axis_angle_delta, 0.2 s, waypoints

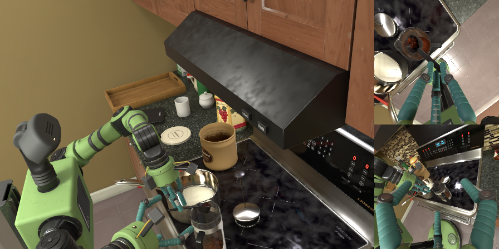R 378 -360 399, 69 64 -33, 69 -73 4, 102. L 420 -175 261, 19 -25 -95, -12 -97 23, 16. Camera 362 -930 983, 14 85 -52, 96 -24 -15

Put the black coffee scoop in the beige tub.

right position: 0.1 0.1 0.0; gripper: 10.2
left position: 1.3 1.9 0.9; rotation: -0.82 0.58 0.01 24.6; gripper: 0.0
